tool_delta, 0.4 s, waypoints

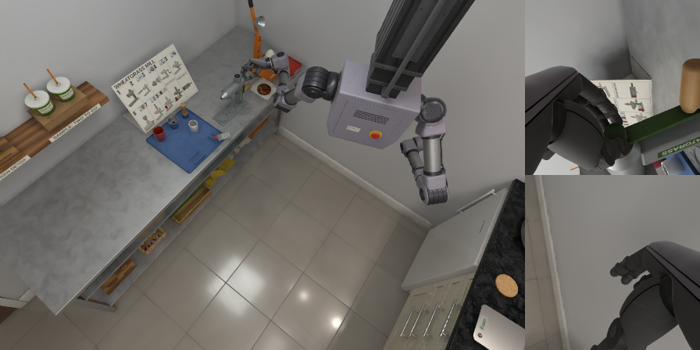R 907 1419 891, 31 92 -23, 0 25 97, 96, tips 15 -12 123, 26 105 124, 5 106 125, -16 106 122, -40 102 103. L -5 1305 1306, -63 39 -67, 73 2 -68, 16, tips 17 -33 123, 22 -64 125, 5 -64 125, -12 -43 56, -28 -41 51. Base. Camera 1475, 6 88 46, 100 -7 0

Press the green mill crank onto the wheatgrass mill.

R502498501500500500500t500500500i500500500r500500500 L494501514499499500485t505456474i498524490m500523489r500500500l500500500 B500500500
